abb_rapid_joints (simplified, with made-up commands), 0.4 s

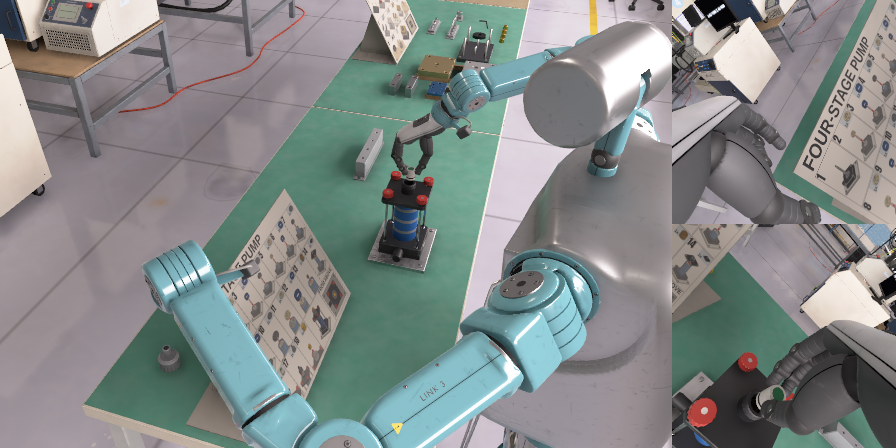R joints 115 71 -114 123 69 -51 41, 465 -275 1035, -1 0 -100, 94 33 0, 13, tips 16 32 124, 24 59 125, 7 59 125. L joints 63 70 -37 96 88 -76 2, 506 386 1108, -5 -13 -99, -94 34 0, 44, tips 15 -6 124, 15 -87 125, 6 -44 74. Torso joints 341. Base. Camera -6 805 1783, 42 -67 -62, -85 -53 0
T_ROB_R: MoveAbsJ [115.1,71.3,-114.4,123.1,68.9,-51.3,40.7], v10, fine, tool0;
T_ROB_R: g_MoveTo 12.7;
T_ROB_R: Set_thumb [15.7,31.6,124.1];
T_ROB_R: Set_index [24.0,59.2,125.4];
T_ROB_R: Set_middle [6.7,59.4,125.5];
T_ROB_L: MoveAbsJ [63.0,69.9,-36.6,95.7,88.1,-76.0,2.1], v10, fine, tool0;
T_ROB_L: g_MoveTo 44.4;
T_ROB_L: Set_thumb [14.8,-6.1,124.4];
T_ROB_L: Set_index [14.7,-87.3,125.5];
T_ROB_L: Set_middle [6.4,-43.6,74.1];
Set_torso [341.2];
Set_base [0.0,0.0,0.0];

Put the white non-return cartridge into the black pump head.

T_ROB_R: MoveAbsJ [114.8,71.3,-114.4,122.8,68.3,-50.8,40.9], v10, fine, tool0;
T_ROB_R: g_MoveTo 0.5;
T_ROB_R: Set_thumb [16.5,46.5,119.7];
T_ROB_R: Set_index [22.6,52.4,123.3];
T_ROB_R: Set_middle [6.1,50.5,121.4];
T_ROB_L: g_MoveTo 44.0;
T_ROB_L: Set_thumb [14.8,-6.2,124.4];
T_ROB_L: Set_index [14.7,-87.5,125.5];
T_ROB_L: Set_middle [6.4,-43.4,73.7];
Set_base [0.0,-0.3,0.0];
